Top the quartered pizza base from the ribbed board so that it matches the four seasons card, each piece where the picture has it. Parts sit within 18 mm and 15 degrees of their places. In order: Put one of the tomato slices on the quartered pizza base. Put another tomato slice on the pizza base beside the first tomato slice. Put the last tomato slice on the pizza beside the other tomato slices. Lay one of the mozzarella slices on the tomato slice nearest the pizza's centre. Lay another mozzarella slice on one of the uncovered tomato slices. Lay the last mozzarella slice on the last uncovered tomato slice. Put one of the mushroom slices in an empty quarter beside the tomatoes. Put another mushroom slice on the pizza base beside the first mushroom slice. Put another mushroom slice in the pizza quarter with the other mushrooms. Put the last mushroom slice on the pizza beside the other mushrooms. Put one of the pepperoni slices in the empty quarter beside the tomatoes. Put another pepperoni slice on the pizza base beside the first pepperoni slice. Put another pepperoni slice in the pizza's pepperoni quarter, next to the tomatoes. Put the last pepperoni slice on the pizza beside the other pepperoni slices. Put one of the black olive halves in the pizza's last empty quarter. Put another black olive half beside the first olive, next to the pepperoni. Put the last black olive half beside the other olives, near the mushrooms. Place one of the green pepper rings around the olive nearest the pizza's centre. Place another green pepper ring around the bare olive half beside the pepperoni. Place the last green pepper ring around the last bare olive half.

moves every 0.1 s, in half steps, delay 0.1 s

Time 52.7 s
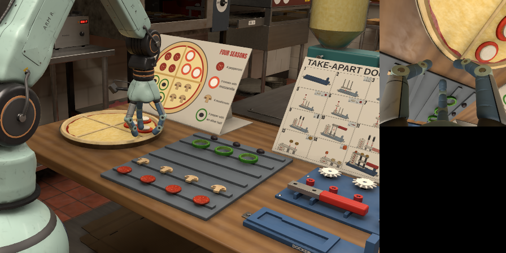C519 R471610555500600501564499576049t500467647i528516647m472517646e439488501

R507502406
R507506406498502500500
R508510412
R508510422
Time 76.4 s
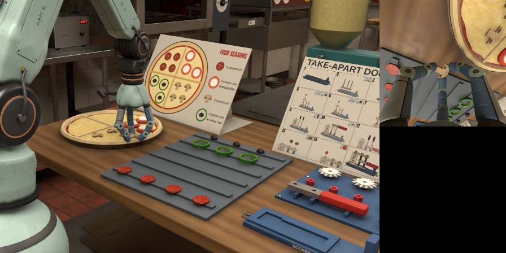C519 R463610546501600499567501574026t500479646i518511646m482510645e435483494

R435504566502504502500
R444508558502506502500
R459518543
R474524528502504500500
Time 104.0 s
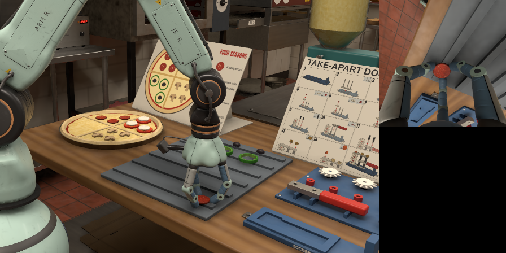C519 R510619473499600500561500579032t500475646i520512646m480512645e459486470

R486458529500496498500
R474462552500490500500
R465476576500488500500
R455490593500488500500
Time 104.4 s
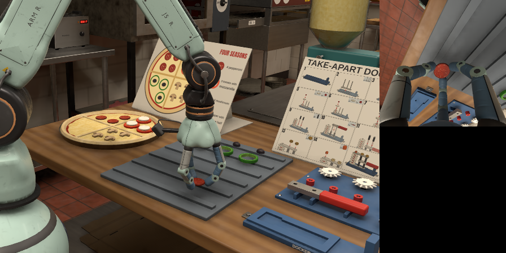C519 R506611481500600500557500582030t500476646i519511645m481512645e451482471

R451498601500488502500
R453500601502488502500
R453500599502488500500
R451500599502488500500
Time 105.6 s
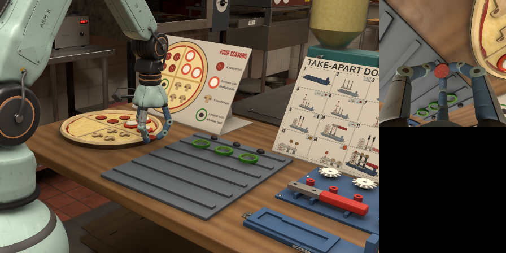C519 R475610547501600499533501595029t500476646i519511645m481512645e440485494

R453500601502488502500
R453502599502490500500
R453502597502490500500
R451500599502488500500
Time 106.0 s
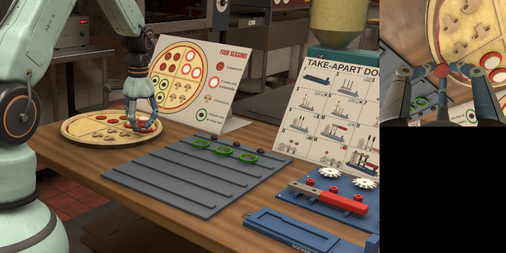C519 R465610569501600499525501597029t500476646i519511645m481512645e438491506

R451500599502488502500
R453500599502488502500
R453500597502488500500
R453500599502488500500
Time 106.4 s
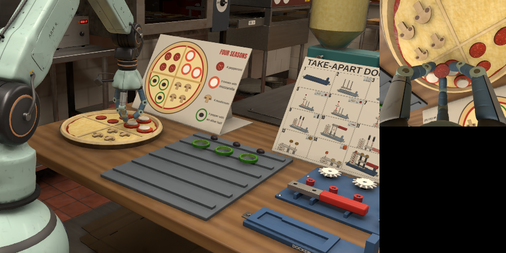C519 R453610593500600499514501599029t500476646i519511645m481512645e433502521

R453500599502488500500
R453502597502488500500
R458506587502488500500
R465510572502488500500
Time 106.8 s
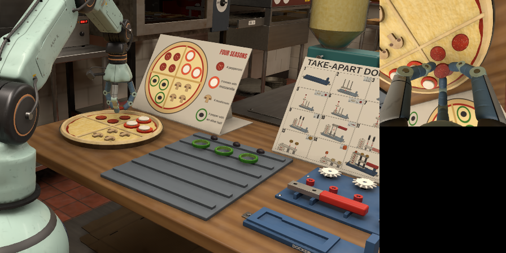C519 R444610612500600499507501600029t500476646i519511645m481512645e430513531

R474518554502488500500
R483526535502488500500
R493528518
R498524504t500505499i494496498m506496498
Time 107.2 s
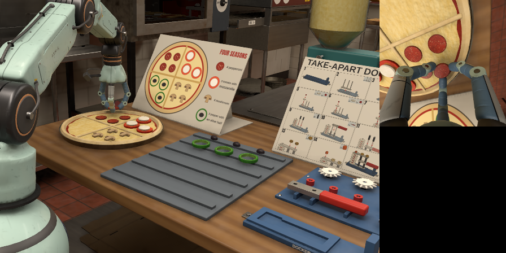C519 R439615622500600499498501600029t500476646i519511645m481512645e427527539

R500516500t500502499i498499499m502499499
R502512500t500499500i501501500m499501500
Rt500497500i503502500m497502500
Rt500495500i504502500m496502500
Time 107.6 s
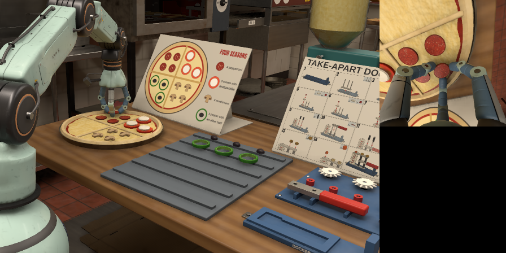C519 R439618623500600500498500600032t500475646i520512646m480512645e427529540

Rt500493500i507504500m494503500
Rt500493501i506503501m495503501
Rt500494501m496502501
R500498500t500495501
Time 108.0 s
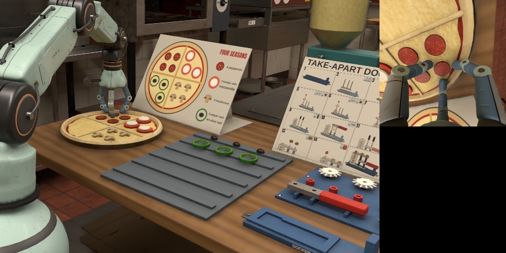C519 R439618623500600500498500600045t500468646i526515646m474515646e427529540

R500482498
R506466494t500503500i496498500m503498500
R529462482500508500500t500505500
R554470468500516500500t500505500
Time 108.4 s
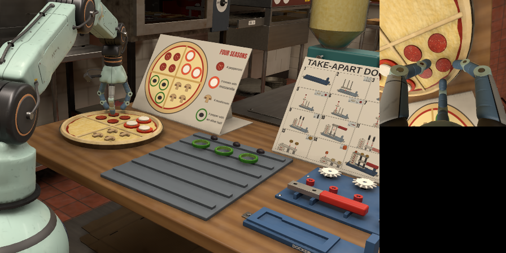C519 R440613621500600500499500600046t500467647i526515647m474515646e427526539

R573484455500518500500t500505500
R584494450500518500500t500503499i496498499m503498499
R586498448500520500500t500503500i500499500m500499501
R586500448498520500500t500503499i496497499m503498499
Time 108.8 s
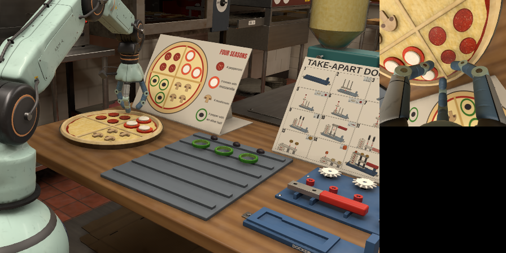C519 R457610612500600501513499599037t500472646i522513646m477513646e434518533

R586500448498518500500t500499500i501500500m499501500
R588502448498518500500t500500501m500501500
R586500448500520500500t500499501
R584500448500520500500i502501501m499500501
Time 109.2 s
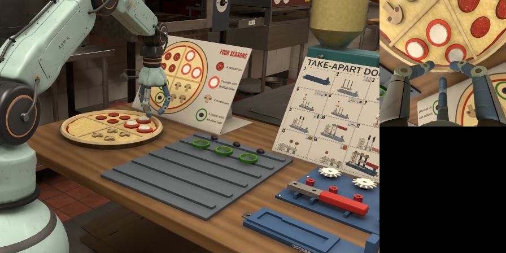C519 R476610600500600500527500596037t500473647i522513646m477513646e443514527

R586500448500518500500
R588500448500518500500
R586500448498518498500
R586500448498520498500
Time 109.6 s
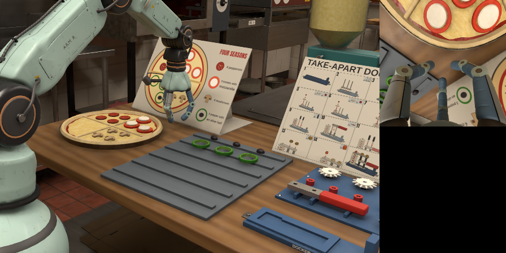C519 R495610588499600500541500591038t500473647i523513647m476513647e452512521

R586502448500520500500
R584504450500518500500
R577506453500518500500
R567508459500518498500
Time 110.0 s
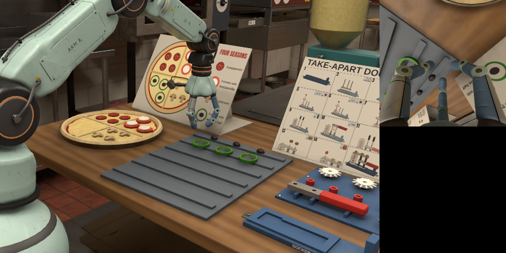C519 R513611577499600500553500584038t500473647i523513647m476513647e460514516

R550506467498520498500
R533502480498518500500
R517500491500510500500
hold
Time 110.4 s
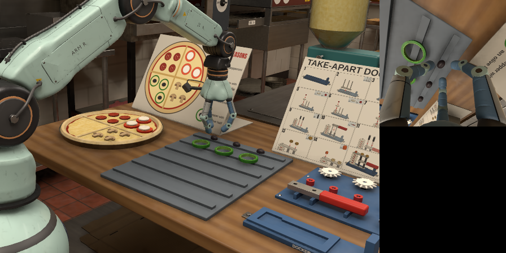C519 R523612571500600500564501577038t500473647i523513647m476513647e466517513

hold
hold
hold
R500516500
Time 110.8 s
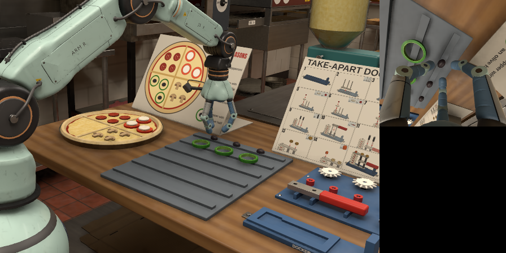C519 R523612571500600500565500576038t500473647i523513647m476513647e466517513

R502530502t500502500i499499500m501500500
R502532502t500505498i494497498m505497498
R500524500t500506500i495498500m504498500
R498516500t500512500i489494500m510494500
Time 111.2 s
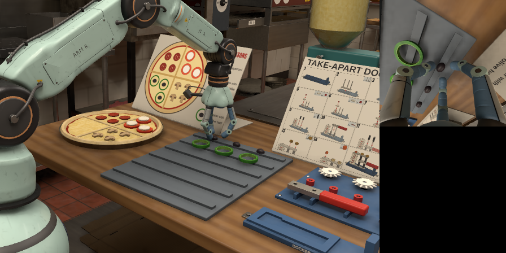C519 R523617571500600500565500576033t500476646i521512646m479512646e467519514

R500508500t500511501i491495501m509495501
Rt500508500i491495500m510495500
Rt500502498i497498498m503498498
Rt500504496i496497496m504496496
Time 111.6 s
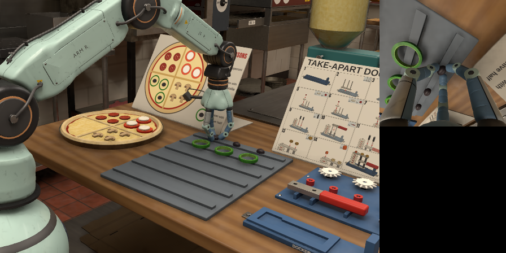C519 R523618571500600500564500576016t500484648i512508648m487509648e468520515

hold
Rt500509497i493495497m506495497
hold
R498490500t500508498
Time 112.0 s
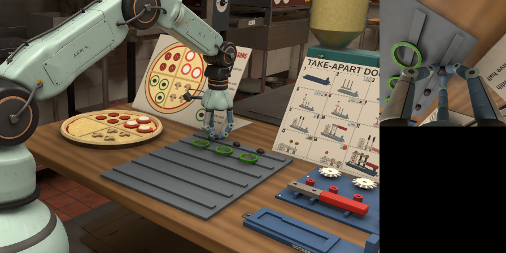C519 R523619571500600500564500576014t500484646i512508646m487509646e468520515

R498472500m507494497
R482462505t500508497i492493495m509492495
R453462511500498500500
R427472515500496500500t500507497i494495496m507494496
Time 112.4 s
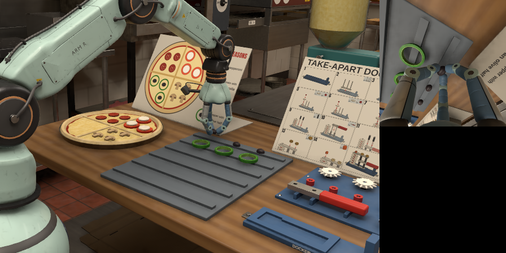C519 R520613572500600500564500577013t500485647i511507646m487509646e466517514

R410488520500496500500t500508497
R402496521500496500500i494495497
R400498521500496500500
R402500521500496502500
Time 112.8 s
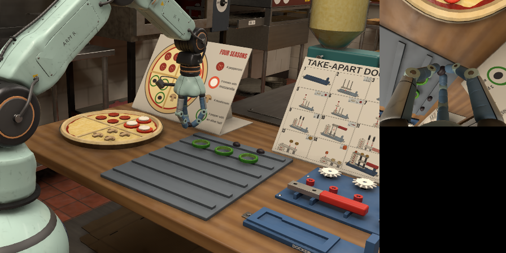C519 R500610576501600500562499579013t500485647i511507646m487509646e456507514

R402500521500496502500
R400500521500496502500t500509496i493494496m507493496
R400500521500496500500
R400500521500496502500
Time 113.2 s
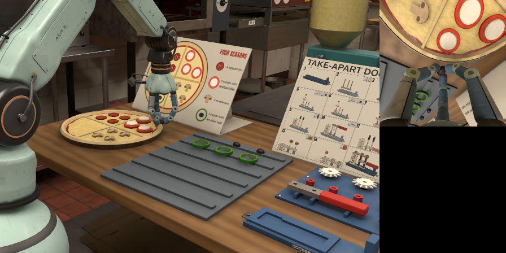C519 R479610581501600500559500581013t500485647i511507646m487509646e446502515

R402500521500496502500t500508496i494495496m506494496
R400500519500496502500
R400500519500496502500
R402500521500496500500m507494496
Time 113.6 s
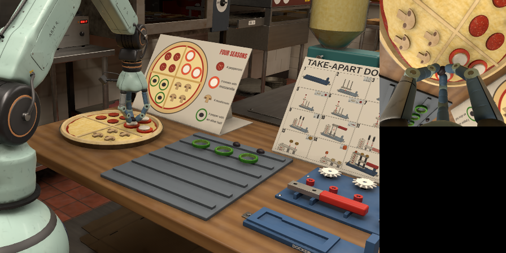C519 R457610585500600500557500582013t500485647i511507646m487509646e436499516

R400500521500496500500i494495497m506494497
R406502521500496502500
R415506518500496502500
R433514515500496502500
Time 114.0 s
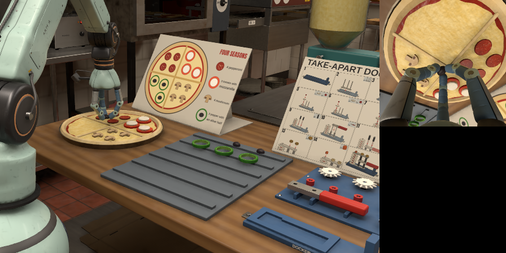C519 R436610590501600500554500584013t500485647i511507646m487509646e427498518

R453522511500494502500
R473528506
R488528501
R498520500t500504498i497498498m503497498
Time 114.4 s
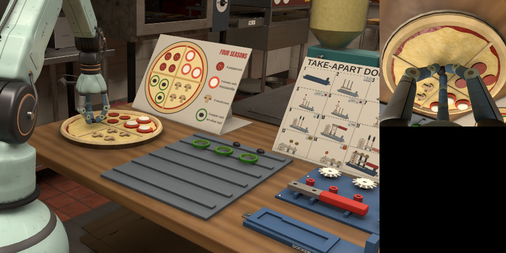C519 R427615592500600499552500586013t500485647i511507646m487509646e423500522

R500514500t500501500i499500500m501500500
R502508500t500498500i502501500m498501500
R500504500t500496500i504502500m496502500
Rt500491500i508504500m493503500
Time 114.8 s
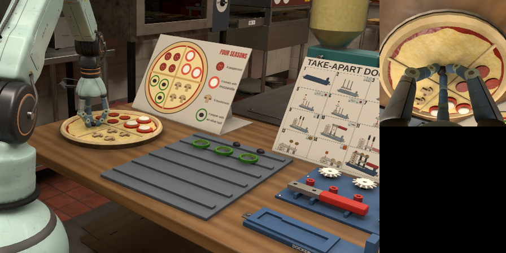C519 R427618592500600500552500586016t500484647i512509647m486510647e423502523

Rt500490500i508503500m491503500
Rt500491500m491503500
Rt500493500
R502492500i503501501m495502501
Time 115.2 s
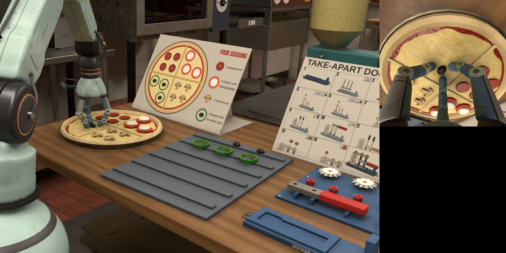C519 R426618592500600500552500586031t500476646i519511646m479512646e423502523

R504474498t500499500i499499500m499500500
R521464493i499499500
R547466485500502500500i500500499m502499500
R574476479i502502500
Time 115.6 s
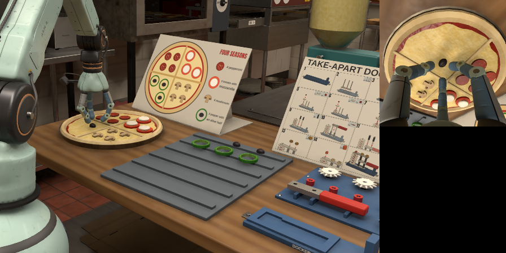C519 R430612591500600500552500585034t500474646i519511647m477513646e423499521

R594488475500504500500i503502500
R604498469t500500501
R607500467500504498500
R604500469
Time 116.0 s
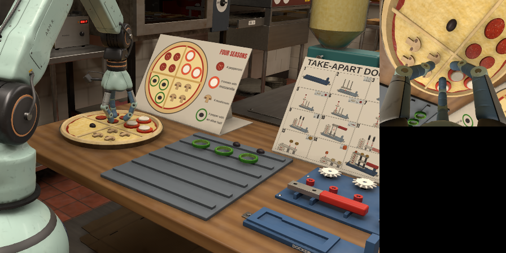C519 R450610585499600500554500584036t500474646i522513646m478512646e431497516

R602500471500502498500m500501500
R604500471498504498500
R604500469
R604500469500502500500
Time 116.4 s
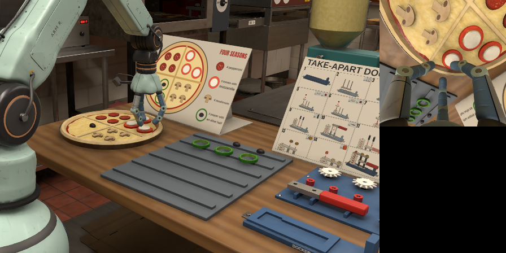C519 R473610578500600500556500583036t500474647i522513646m478513646e441498513

R604500469500504500500
R604500471500504498500
R604502469
R604500469500502498500
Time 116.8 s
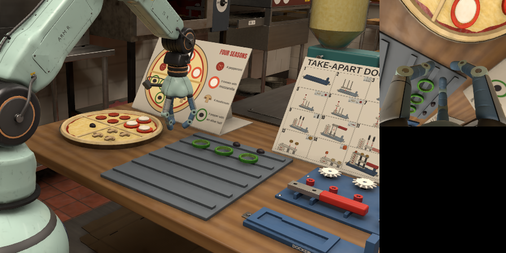C519 R497610571499600500558500582036t500474647i522513646m478513646e451502511

R602500469500504498500
R604502469500504498500
R604504469
R598506473500502498500
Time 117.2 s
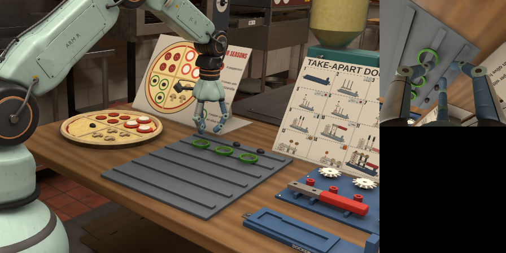C519 R519610564500600500560500580036t500474647i522513646m478513646e462508509

R588508474500504498500
R568506481
R547504487500504500500
R527502492
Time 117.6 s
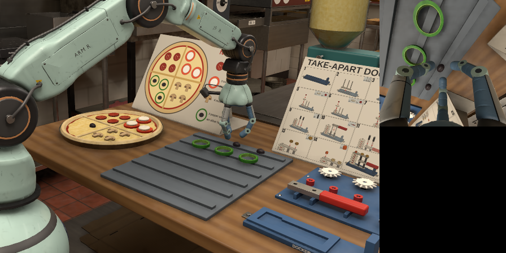C519 R537611559500600500561500579036t500474647i522513646m478513646e472518508

R510500497
R502500500500500498500
hold
hold
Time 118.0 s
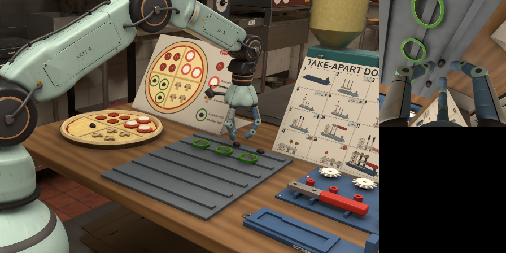C519 R539612559500600500562500578036t500474647i522513646m478513646e474521508

R498514500500504500500
R498530500500506500500t500502499m500499500
R500532500500504500500t500505498i495497498m505497498
R500524500t500505500i496498500m503498500
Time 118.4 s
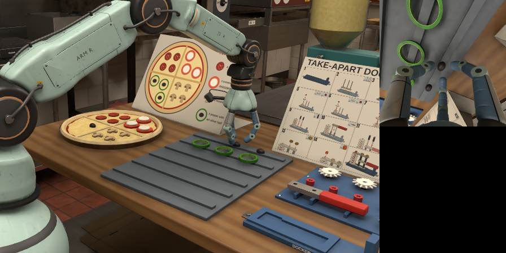C519 R539616559500600500564500577035t500475647i522513646m478513646e475521508

R500514500t500511500i490494500m509495500
R500506502t500510501i492495501m508495501
R500502502t500507500i491495500m509495500
R500502500t500499500i496497500m504497500
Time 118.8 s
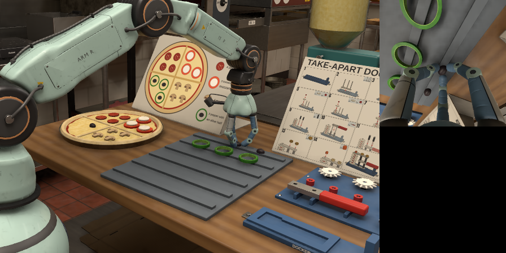C519 R539618559500600500565500576017t500484647i514508647m485510647e475523509

Rt500502499i499499499m502498499
Rt500506498i495497497m505496497
R498500500t500509496i492495495m507494495
R498484500t500508497i493495496m507494496
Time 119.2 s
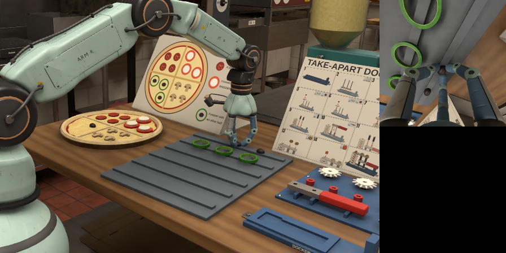C519 R539618559500600500565500576015t500485647i513508647m487509647e475523509

R492466501i493494496
R467460510t500507497i493494496m508493496
R440468520t500508496i492494495m509493495
R418480530t500509496i491493495m510493494
